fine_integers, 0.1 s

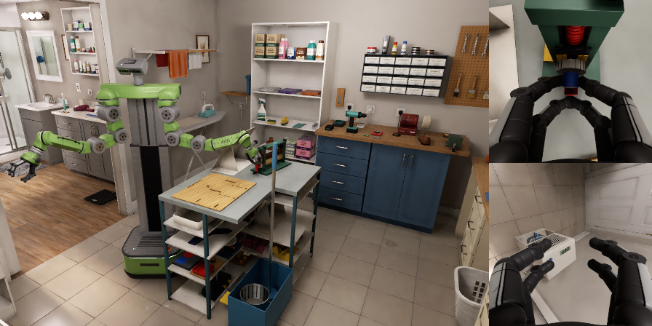R 547 -554 193, 56 -43 -71, 56 -43 71, 53, tips 19 -34 146, 18 35 146, -18 35 146, -18 -34 146. L 59 780 102, -43 38 -82, 67 74 -1, 15, tips 18 15 145, 18 -16 145, -18 -4 146, -18 5 146. Base. Camera 2200 646 896, -94 2 -35, 2 100 1
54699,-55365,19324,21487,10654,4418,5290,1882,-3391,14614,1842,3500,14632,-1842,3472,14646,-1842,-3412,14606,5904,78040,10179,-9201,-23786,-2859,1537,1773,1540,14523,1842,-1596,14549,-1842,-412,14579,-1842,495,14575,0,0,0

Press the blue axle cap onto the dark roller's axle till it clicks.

54684,-55380,19325,21485,10650,4422,5338,1883,-3410,14617,1842,3487,14634,-1842,3462,14648,-1842,-3443,14611,5318,78621,10206,-9201,-23776,-2886,28,1803,-1458,12773,1842,2604,11949,-1842,3668,11196,-1842,-3554,11307,-1,-4,-3
